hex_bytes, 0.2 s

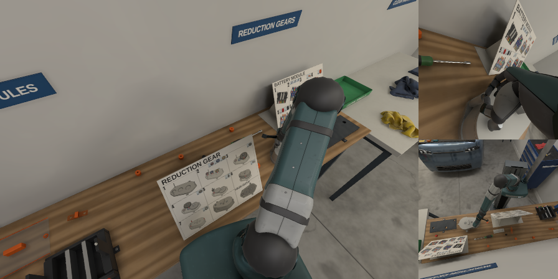R 354 775 625, 1 100 2, 41 -2 91, 0, tips 17 35 107, 20 55 109, 7 43 71. Base. Head -17 50. Camera 853, 0 76 64, 100 0 0

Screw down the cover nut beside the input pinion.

800800800800800800F867FE7BB80C7F385A816800800800800800800800800
